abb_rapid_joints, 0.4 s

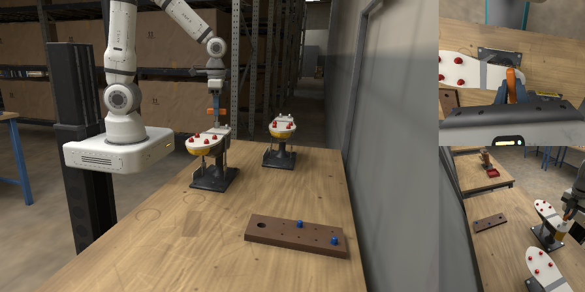R joints -17 1 132 0 46 5, 386 101 242, 0 0 -100, -21 98 0, 15. Torso joints 524. Camera 717 -894 442, -29 91 -30, 95 31 0
MoveAbsJ [-17.1,1.3,132.4,0.0,46.2,5.2], vmax, fine, tool0;
g_MoveTo 15.2;
Set_torso [524.1];

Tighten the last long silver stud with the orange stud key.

MoveAbsJ [-17.0,1.2,132.5,0.3,46.1,54.3], vmax, fine, tool0;
g_MoveTo 0.0;
